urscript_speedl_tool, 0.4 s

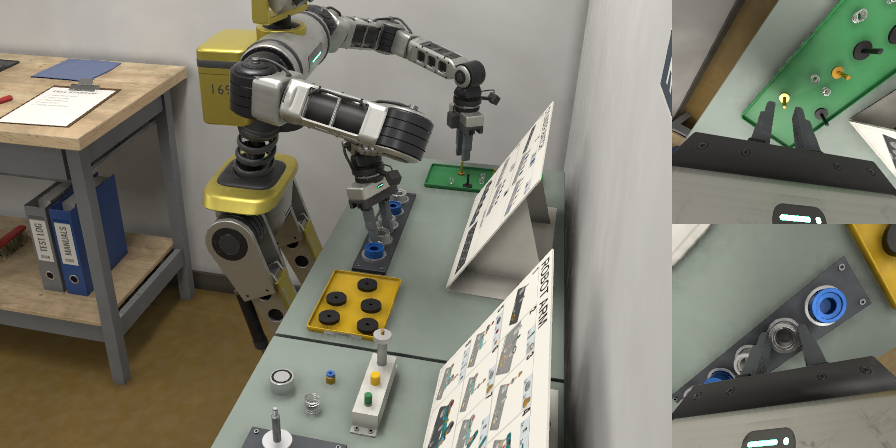R 89 788 1388, 20 96 -17, -65 0 -76, 39. L 318 758 1738, 0 100 0, 26 0 -97, 26. Base. Camera 821, -1 48 87, 100 1 0

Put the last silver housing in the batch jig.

speedl(in_tool([0.000, 0.000, 0.000, 0.00, 0.00, 0.00]), a=5) # right
rq_move(187) # right
speedl(in_tool([0.000, 0.000, 0.041, 0.00, 0.00, 0.00]), a=5) # left
rq_move(195) # left
set_base([0.000, 0.000, 0.000])
